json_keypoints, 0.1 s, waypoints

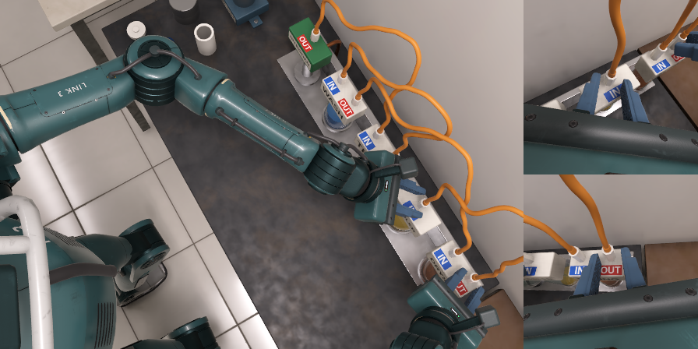R 627 -283 188, 77 14 -63, 17 -98 -1, 29. L 628 -126 189, 60 -49 -64, -65 -76 -3, 30. Base. Camera 320 -148 1140, 11 20 -97, 87 -50 0
{"right": {"points": [534.7, -300.1, 263.3, 622.2, -259.1, 188.1, 630.8, -307.6, 187.8]}, "left": {"points": [555.8, -67.6, 265.4, 611.5, -144.8, 188.2, 643.9, -107.2, 189.9]}, "base": [0.0, 0.0, 0.000]}

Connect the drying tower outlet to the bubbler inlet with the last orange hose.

{"right": {"points": [507.4, -296.2, 277.1, 594.6, -254.7, 201.6, 603.5, -304.6, 201.3]}, "left": {"points": [533.6, -48.2, 279.4, 588.8, -125.5, 201.8, 622.0, -86.6, 203.5]}, "base": [-0.3, -0.1, 0.000]}
